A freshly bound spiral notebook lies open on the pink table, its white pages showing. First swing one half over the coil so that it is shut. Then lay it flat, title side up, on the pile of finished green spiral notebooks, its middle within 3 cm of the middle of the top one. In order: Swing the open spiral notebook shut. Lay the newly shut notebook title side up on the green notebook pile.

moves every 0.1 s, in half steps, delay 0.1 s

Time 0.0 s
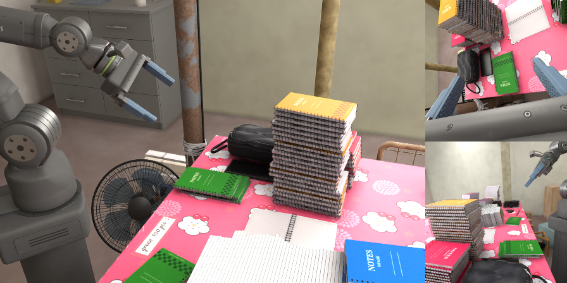C529 R467595468574567504472537411110

hold
R502500494509510501500
R501502484523524501493
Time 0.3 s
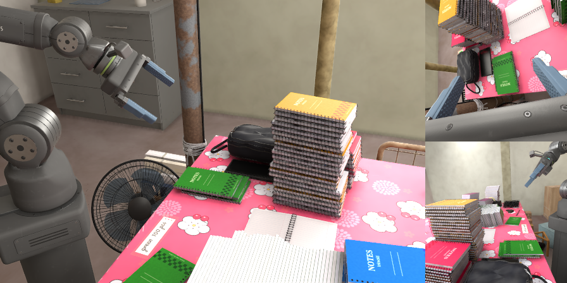C529 R467595468574567504472537411110

R504506473541542504500
R504508466553554504485
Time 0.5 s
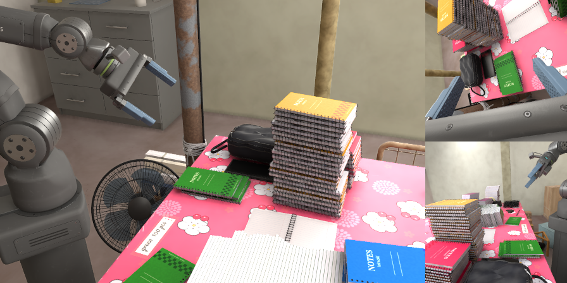C529 R467595466574567503462546419110

R504510462564564505500
R503512456573572506477
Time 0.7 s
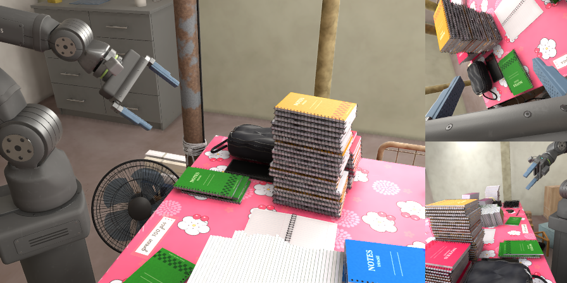C529 R468596462574567501447559439110

R506514456576576508500
R508516457575576507493
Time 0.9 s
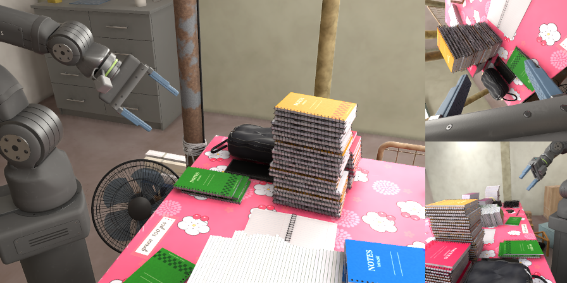C529 R468598458573569501434570473087

R509518458575576510500
R511518459575574510492
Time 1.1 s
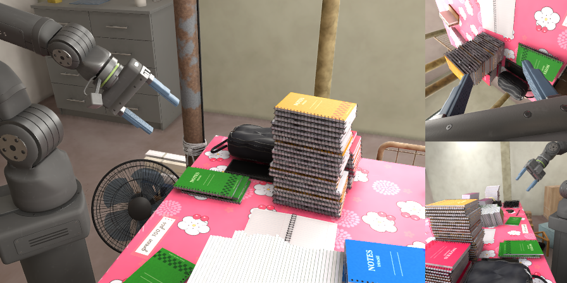C529 R469600452571571500431569520080

R514520461579574512500
R516524465578572514493
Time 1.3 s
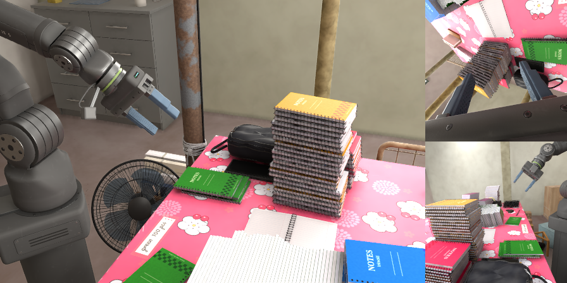C529 R470602448568573502438556555072

R524526468578572517500
R530528474579572519493
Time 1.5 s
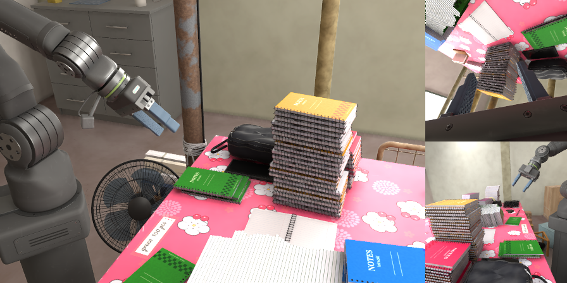C529 R472604446566575504449540576065

R537530481579570522500
R542534488577568526492
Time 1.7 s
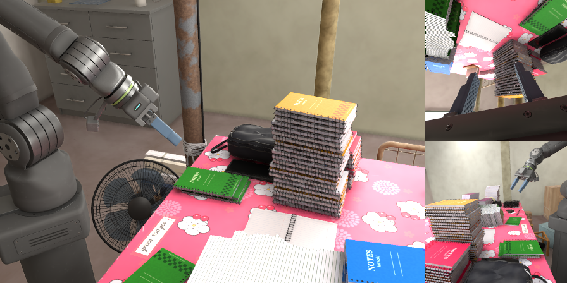C529 R476607443562578511475506597058

R551538493578570531500
R557540498577572533492
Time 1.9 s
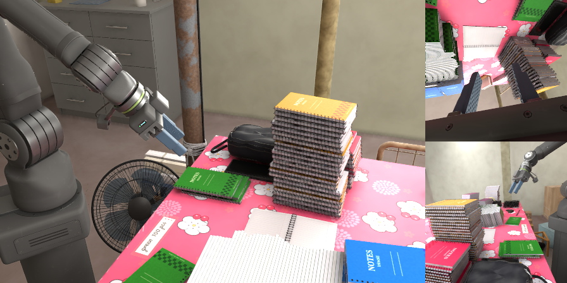C529 R480610442559579517494484599050

R562542501572570537500
R567544504571570541493
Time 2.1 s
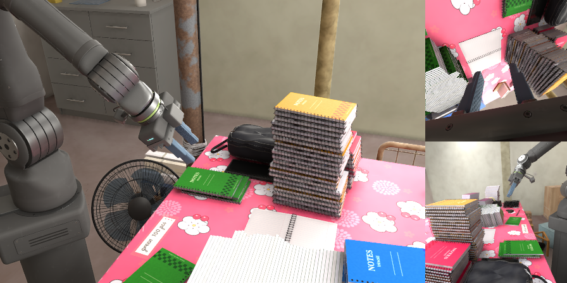C529 R485614442554580524521459589042

R569546506566566545500
R572548505562566547500
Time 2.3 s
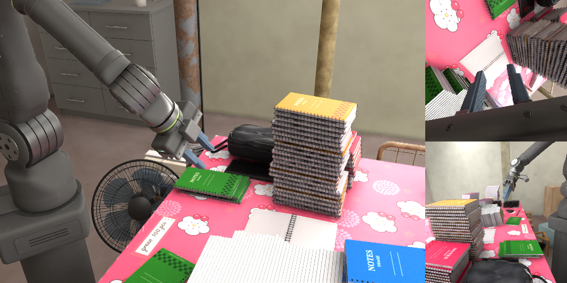C529 R492619442549581532547445569035

R576552506558564549500
R573550506550558548500
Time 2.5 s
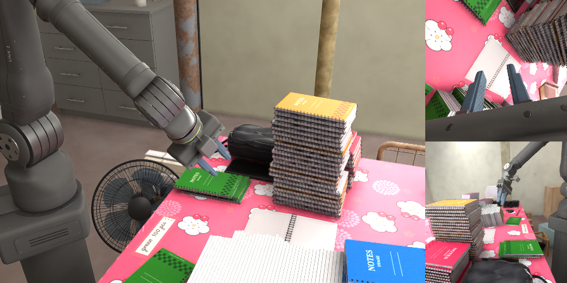C529 R502625443542581541575444536035

R575552507542554548500
R570552507535550548500
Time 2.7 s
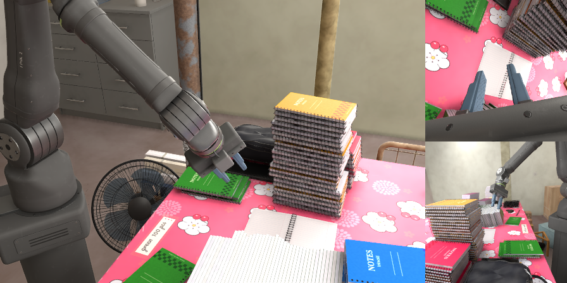C529 R508629443537581545585451518035

R572554505531546547500
R566550506525540541500
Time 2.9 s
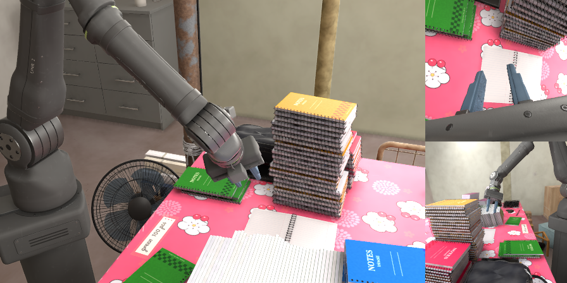C529 R515635444531581549594466496035

R562548505519534537500
R554544505515530532500
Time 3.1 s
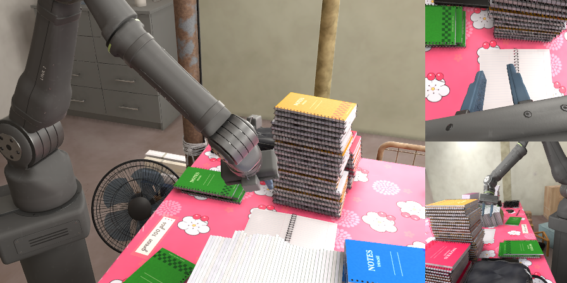C529 R522640444527581552596480481035

R548538504509524526500
R537530503505516518500
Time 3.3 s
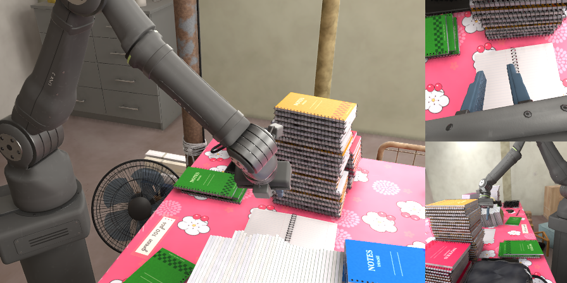C529 R528645444522581554595494470035

R525520502501510513500
R511510502
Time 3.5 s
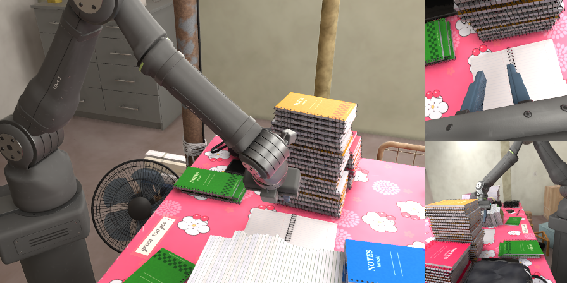C529 R531648445520582554594499466035

hold
hold
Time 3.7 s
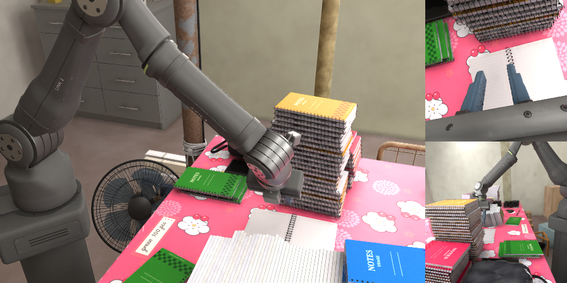C529 R532648445520582553594500465035

R501502498
R509516497
R521536495
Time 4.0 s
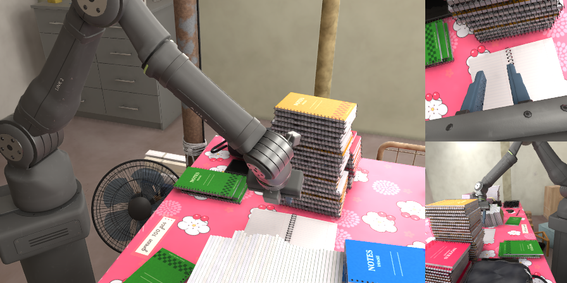C529 R532648445520582553594500466035

R532564495500498500500
R536580493
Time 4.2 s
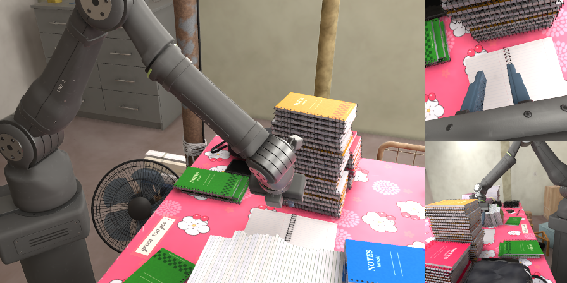C529 R533651444520582553594500466035

R528574495
R514554497501500498493
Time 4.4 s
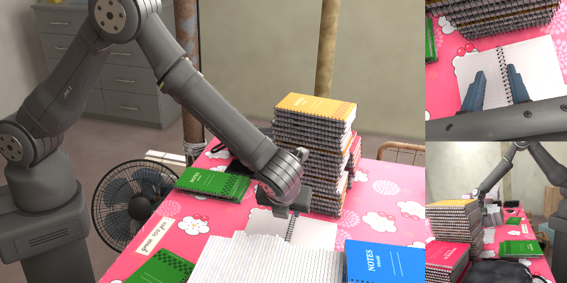C529 R537659444519582554594500466035

R504532501
R501520498500500500487
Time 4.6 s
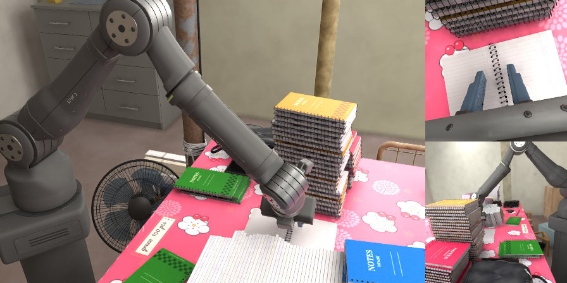C529 R539665443519582554594500467035

R500512500
R500510500
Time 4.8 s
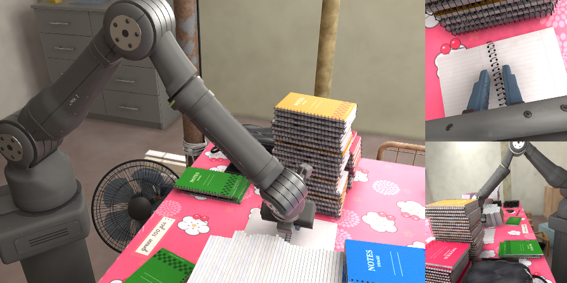C529 R539668443519582554594500467022

hold
R500504500500500500478
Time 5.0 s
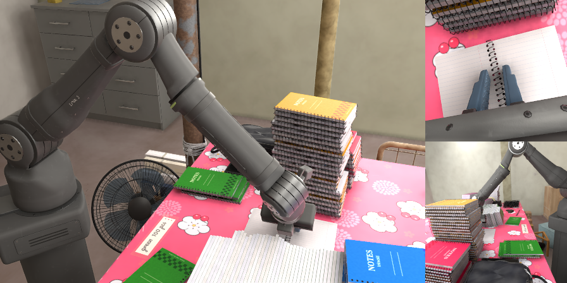C529 R539668443519582554594500467022

hold
hold
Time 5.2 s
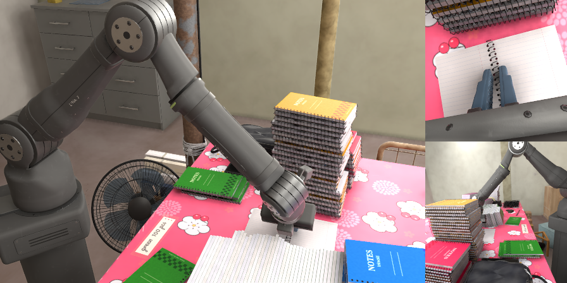C529 R539668443519582554594500467011

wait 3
R500496500
R497486501
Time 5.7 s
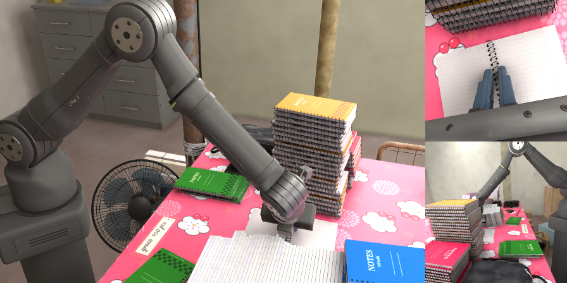C529 R539668443519582554594500467010

R485472504
R467464509
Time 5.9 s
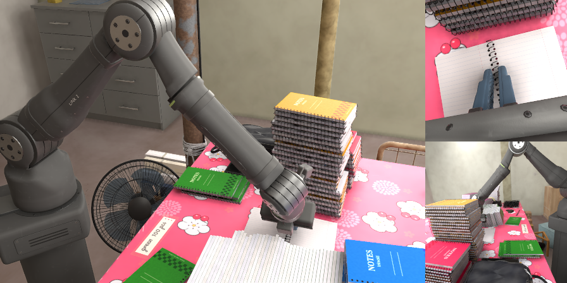C529 R539667443519582554594500467010

R438462516
R414464524
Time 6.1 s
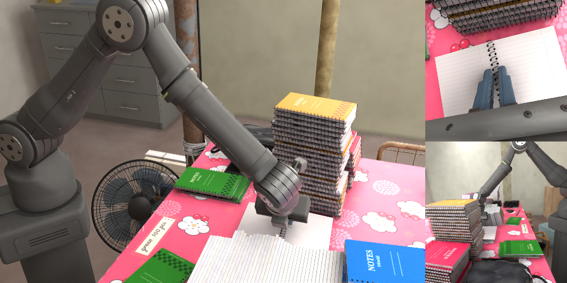C529 R535663445519582554594500466010

R390470530500494500500
R377478532500488500500
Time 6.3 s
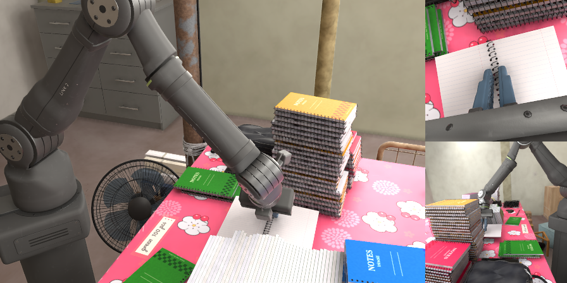C529 R522659448519582554595499468010

R369490532499476502500
R363498535501462503500
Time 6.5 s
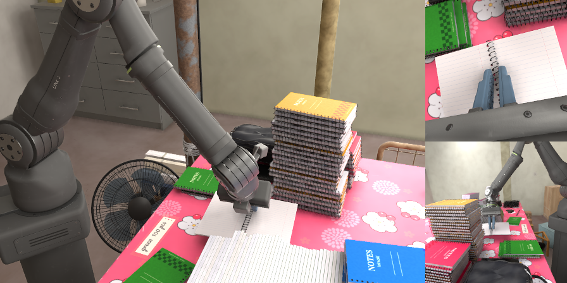C529 R512657451517582555596499471010

R368502531501446503500
R379500525502434501500
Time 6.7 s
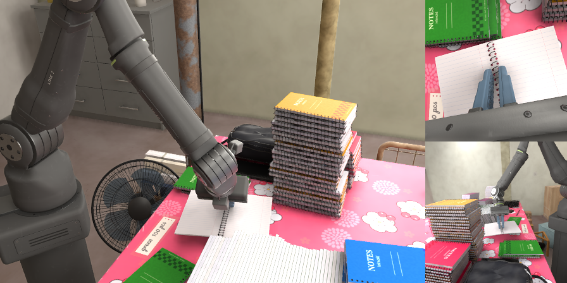C529 R498657455509582557599500486010

R401500515500420500500
R421500507499408502500
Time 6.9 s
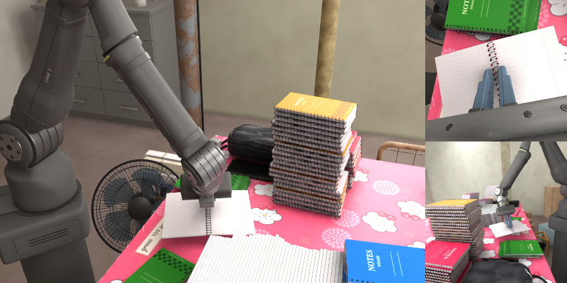C529 R487657457495582557600499509010

R443500498499402502500
R458500491499400502500
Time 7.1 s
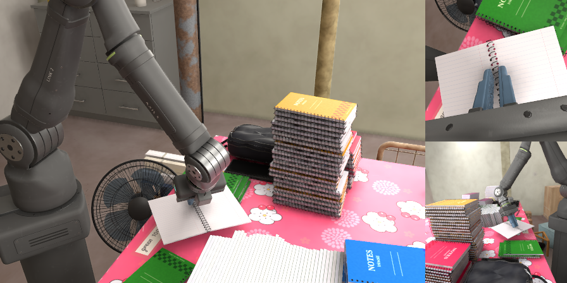C529 R478657458472582550587500549010

R467500488499400502500
R470502487499400502500
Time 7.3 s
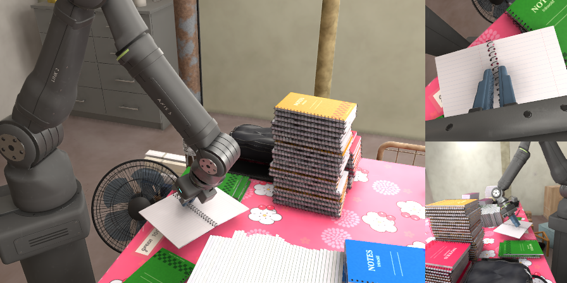C529 R475657457460582541571500570010

R473500486500404500500
R474500485500404500500
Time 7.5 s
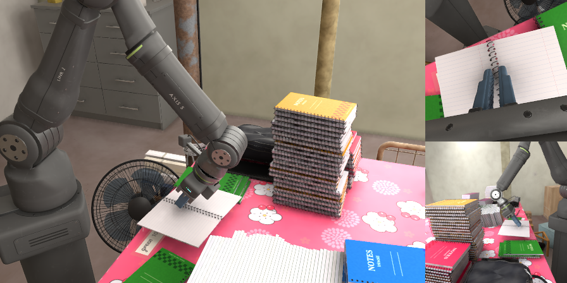C529 R471658455446582520535500594010

R477500487500406500500
R480500487499406502500
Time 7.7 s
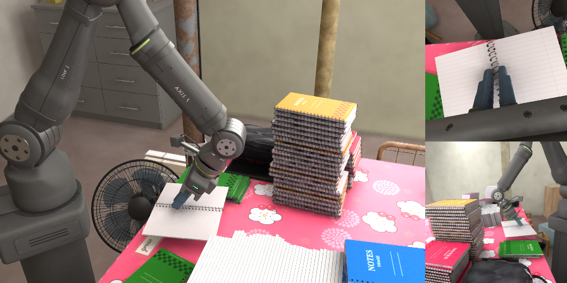C529 R469658454443582501502500600010

R482498488500404500500
R486500488500404500500
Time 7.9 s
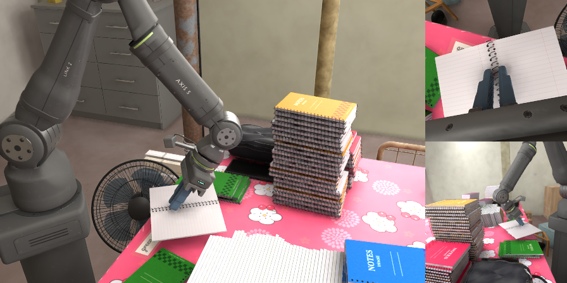C529 R468657452444582486476500597010

R488504489498404499500
R491512492498408499500
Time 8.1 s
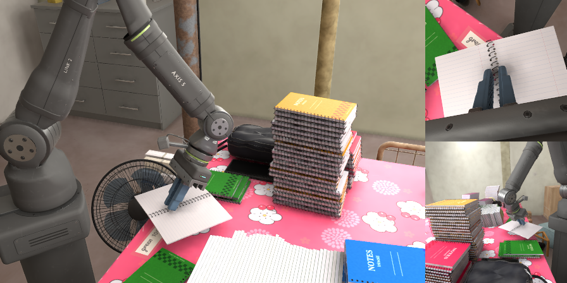C529 R466658451452582469445500583010

R493520493500420500500
R496526495500438500500
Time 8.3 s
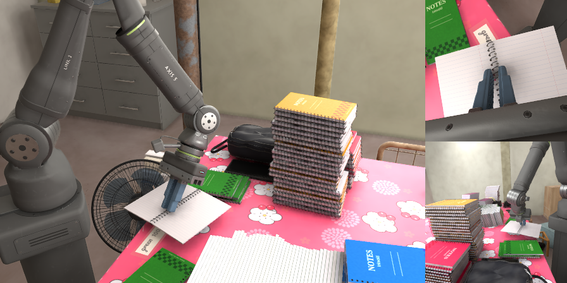C529 R465659450465582454421500561010

R497530498500456500500
R498530499500474500500
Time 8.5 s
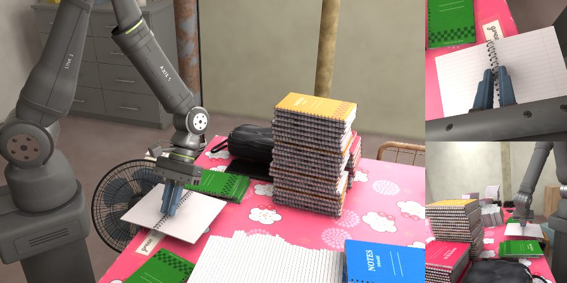C529 R465662450475582448410500544010

R498528499500488500500
R500522500
